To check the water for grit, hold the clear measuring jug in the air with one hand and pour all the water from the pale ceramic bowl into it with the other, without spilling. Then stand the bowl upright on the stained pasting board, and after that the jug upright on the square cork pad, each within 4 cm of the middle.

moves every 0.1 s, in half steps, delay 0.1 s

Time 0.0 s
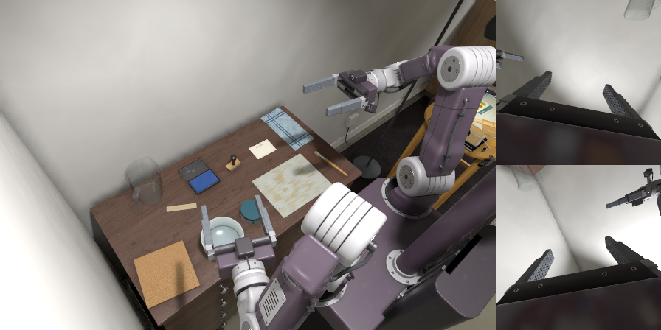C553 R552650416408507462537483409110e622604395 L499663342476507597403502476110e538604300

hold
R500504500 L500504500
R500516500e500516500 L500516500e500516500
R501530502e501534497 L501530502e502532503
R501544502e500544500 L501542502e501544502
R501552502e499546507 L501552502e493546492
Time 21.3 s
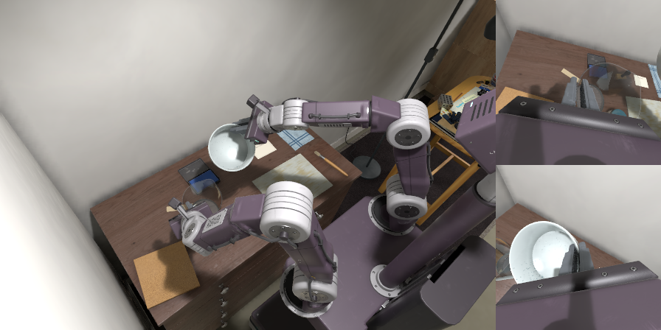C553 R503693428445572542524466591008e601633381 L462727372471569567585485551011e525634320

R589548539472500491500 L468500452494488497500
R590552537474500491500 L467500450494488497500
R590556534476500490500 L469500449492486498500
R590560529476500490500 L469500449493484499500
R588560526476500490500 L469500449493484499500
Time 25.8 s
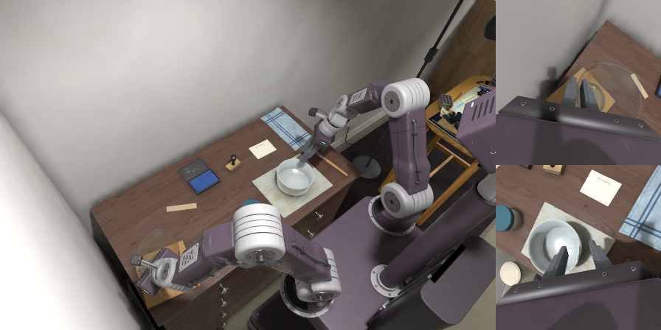C553 R568746450462592497520511597058e611639409 L437744333450580534549493587011e512641312

R519436501500500500500 L504510500
R513458499 L504506500
R507478501 L504500500
L504500500500500500529
hold
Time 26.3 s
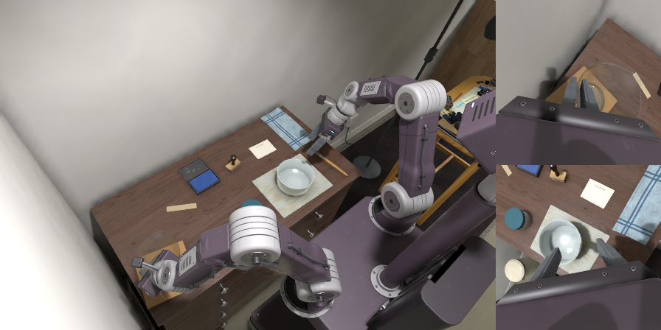C553 R571736450462592497520511597076e614636404 L437746333450580534549493587011e510642312

hold
hold
hold
hold
L507490496
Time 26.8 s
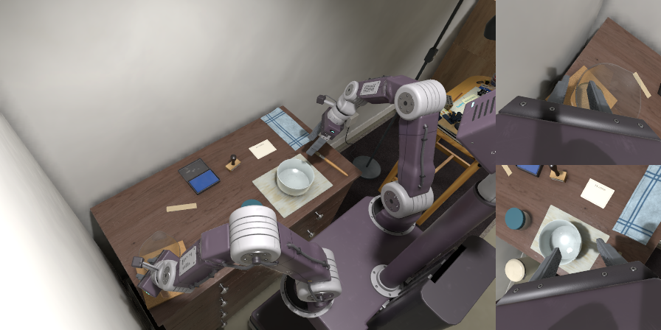C553 R571736450462592497520511597076e614636404 L438747333451580534549493587040e510642312

L512478493
L522462485
L532448480
L539432476
L542422472502500499517
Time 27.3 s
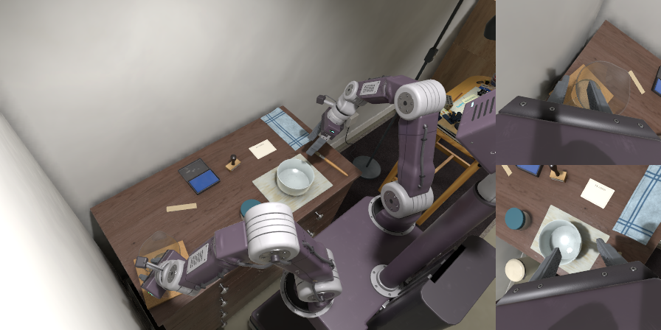C553 R570736450462592497520511597076e614636404 L444735328450580534549494587040e522635311

L542418472
L538420474499500498530
L529436482
L516458488
L506480494
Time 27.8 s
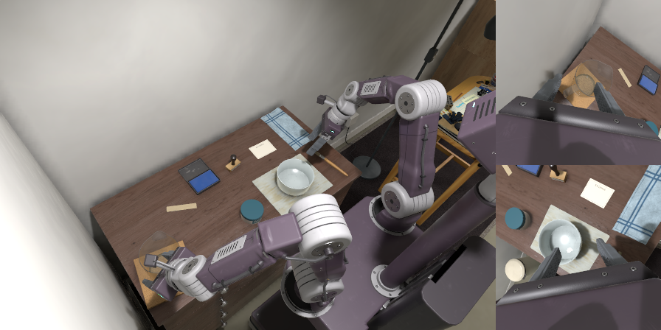C553 R571736450462592497520511597076e614636404 L452717323450580534549493587070e539629312

hold
L500498500
hold
hold
hold
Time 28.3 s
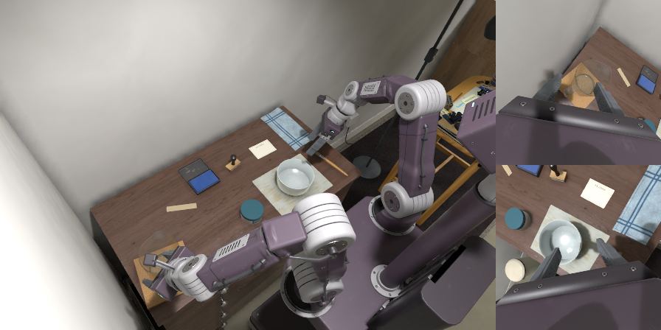C553 R571736450462592497520511597076e614636404 L452717323451580534549493587070e539629312

hold
hold
hold
hold
hold
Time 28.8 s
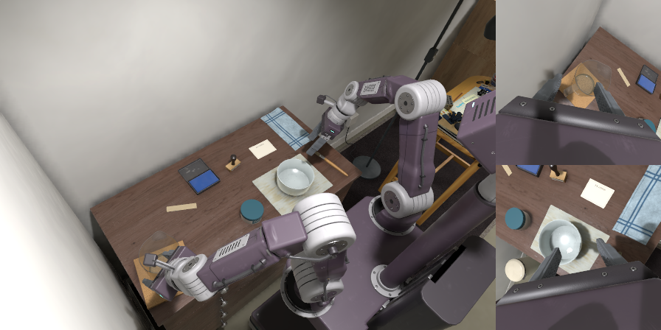C553 R571736450462592497520511597076e614636404 L452717323451580534549493587070e539629312

hold
hold
hold
hold
hold
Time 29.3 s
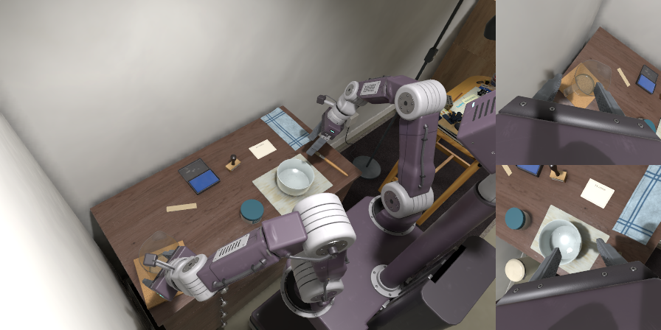C553 R571736450462592497520511597076e614636404 L452717323451580534549493587070e539629312

done
